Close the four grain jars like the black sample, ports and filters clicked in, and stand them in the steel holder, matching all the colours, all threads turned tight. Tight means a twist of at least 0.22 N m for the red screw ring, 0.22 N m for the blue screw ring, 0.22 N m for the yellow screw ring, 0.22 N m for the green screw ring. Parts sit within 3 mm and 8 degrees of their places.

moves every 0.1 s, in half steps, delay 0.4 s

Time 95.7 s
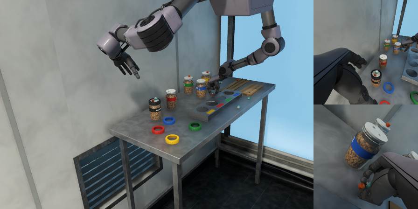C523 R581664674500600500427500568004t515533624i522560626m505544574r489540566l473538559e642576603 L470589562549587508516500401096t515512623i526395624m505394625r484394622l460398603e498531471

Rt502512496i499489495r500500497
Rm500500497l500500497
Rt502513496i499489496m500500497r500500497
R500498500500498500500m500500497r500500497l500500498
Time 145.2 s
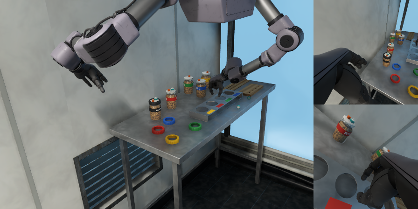C523 R577644621506598520436489576016t515525624i522568626m505543574r489540566l473537559e638556546 L438589523549587508516500401096t515512623i526395624m505394625r484394622l460398603e465531433

R567530475546490476500
R580540471553488472500
R577544471553488475500
R564546475546488479500
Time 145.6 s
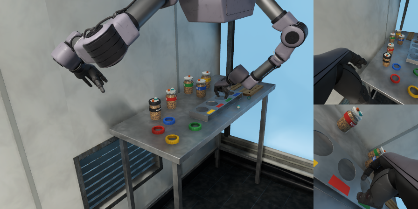C523 R586648619518589541430482570016t515525624i522568626m505543574r489540566l473537559e643553550 L438589524549587508516500401096t515512623i526395624m505394625r484394622l460398603e465531433

R540540484530492485500
R520532492519496491500
R509520497510498493500
R504510499503500497500
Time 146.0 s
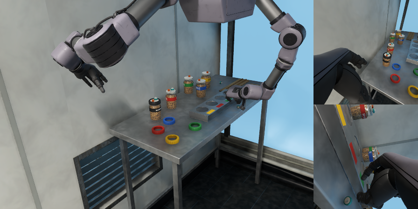C523 R602656614527564572421472554016t515525624i522568626m505543574r489540566l473537559e639558552 L438589523549587508516500401096t515512623i526395624m505394625r484394622l460398603e465531433

R503504500
hold
hold
hold
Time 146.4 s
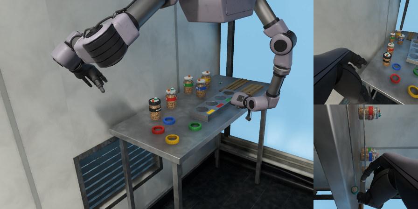C523 R605660614528555579418471550016t515525624i522568626m505543574r489540566l473537559e633563555 L438589524549587508516500401096t515512623i526395624m505394625r484394622l460398603e465531433

R501502504
R503506509
R505508514500498500500
R507510516
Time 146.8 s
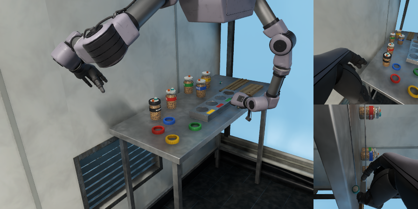C523 R605660614528555578419471550016t515525624i522568626m505543574r489540566l473537559e633563555 L438589524549587508516500401096t515512623i526395624m505394625r484394622l460398603e465531433

R505510517
R505512517
R504510516
R505508511t500501501i500497500
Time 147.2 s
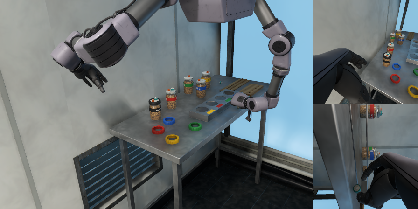C523 R606662616528555579418471550016t515525624i522568626m505543574r489540566l473537559e633564557 L438589524549587508516500401096t515512623i526395624m505394625r484394622l460398603e465531433

R503506506500498500500t500504501i499494500
Rt500504500
Rt500506500i499494500
Rt500506500i499494500
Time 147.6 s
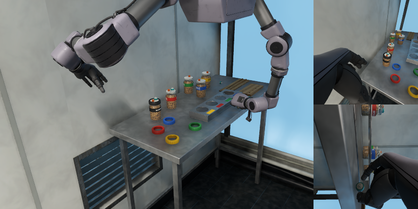C523 R607664619528555579418471549015t515525624i522568626m505543574r489540566l473537559e631565560 L438589524549587508516500401096t515512623i526395624m505394625r484394622l460398603e465531433

Ri499494500
Rt501502499i500496499
Rt501507498i499492497m500500499r500500499l500500499
Rt502511496i499488495m500500497r500500497l500500497
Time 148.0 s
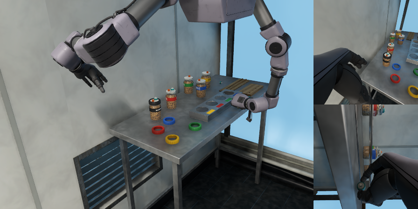C523 R607664620527555579418471549007t515530625i522561626m505543574r489540566l473537559e631566561 L438589523549587508516500401096t515512623i526395624m505394625r484394622l460398603e465531433

Rt501512496
Rt502514496i499487495m500500497r500500497
R500496500m500500497r500500497l500500498
R501478501496500501500t503513497m500500497l500500498
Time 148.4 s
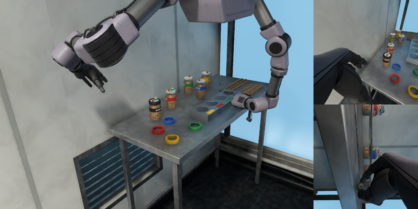C523 R607664619527555579418471549006t514531625i522559626m505543573r489540565l473538558e631566561 L438589524549587508516500401096t515512623i526395624m505394625r484394622l460398603e465531433

R500458503491500503500m500500497r500500497l500500498
R491434508483502505500m500500497r500501497l500500498
R475418520476502509500
R451414535467504515500m500500497r500501497l500501498
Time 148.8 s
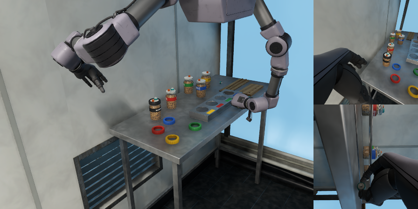C523 R607663620527556578418471549005t513531624i521559626m505544569r489540561l473538555e633564560 L438589524549587508516500401096t515512623i526395624m505394625r484394622l460398603e465531433

R428422549463504519500
R416442554463504521500
R416458554463504519500t504513496m500501498r500501499l500501499
R426472550467502517500
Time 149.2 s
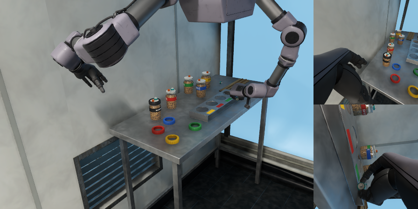C523 R602648623525571566421476556005t513531624i521559626m505544566r488541558l473538553e647551556 L438589523549587508516500401096t515512623i526395624m505394625r484394622l460398603e465531433

R438480542473502515500
R452484540477504513500r500501500l500501499
R455488537478504512500
R456488541477504511500
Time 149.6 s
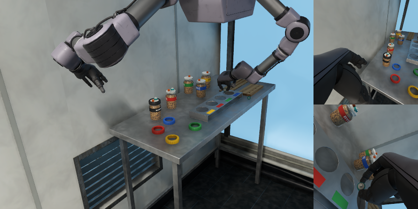C523 R585639633515589544425482563005t514531624i521559626m505544563r488542556l473539552e648552560 L438589524549587508516500401096t515512623i526395624m505394625r484394622l460398603e465531433

R452488548473504512500
R444486560468504516500
R437484576461504520500
R433482590455504523500
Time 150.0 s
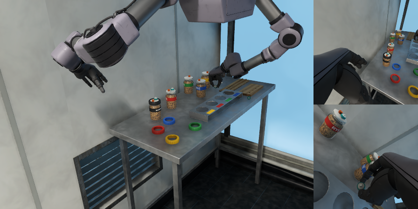C523 R575636641507596527428486568005t514531624i521559626m505545563r488543556l472540551e642558561 L438589523549587508516500401096t515512623i526395624m505394625r484394622l460398603e465531433

R435480603453504525500
R441480610454506527500
R448482612455506525500
R451486614458506526500
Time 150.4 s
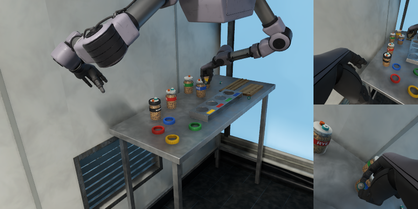C523 R562633655493600501431495572005t514531624i521559626m505545563r488543556l472540551e638563584 L438589523549587508516500401096t515512623i526395624m505394625r484394622l460398603e465531433

R454492606464504523500
R460504589471504519500
R468516568478504515500
R482528539487502509500
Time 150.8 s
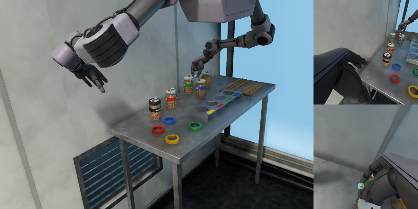C523 R549630678475592470434506574005t514531624i521559626m505545563r488543556l472540551e627561613 L438589524549587508516500401096t515512623i526395624m505394625r484394622l460398603e465531433

R492530515493502504500
R498520504
R499508501499500501500
hold
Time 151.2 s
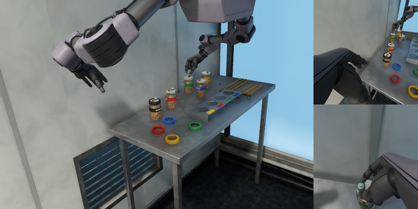C523 R542632692464582456434511574005t514531624i521559626m505545563r488543556l472540551e608561627 L438589524549587508516500401096t515512623i526395624m505394625r484394622l460398603e465531433

hold
hold
R503502500
R501504501499500496500
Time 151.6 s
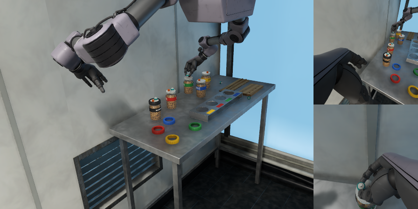C523 R542634693463581454434511574005t514531624i521559626m505545563r488543556l472540551e605560629 L438589524549587508516500401096t515512623i526395624m505394625r484394622l460398603e465531433

R500508503495500494500
R499508501496500496500
R501508501
R503510500
R500510500
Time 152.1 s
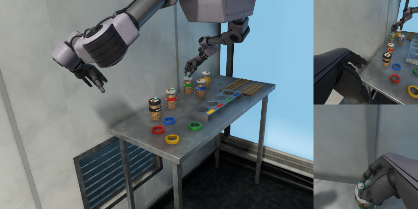C523 R542635693464581454434513574005t514531624i521559626m505545563r488543556l472540551e603560629 L438589523549587508516500401096t515512623i526395624m505394625r484394622l460398603e465531433

hold
hold
R499500501
hold
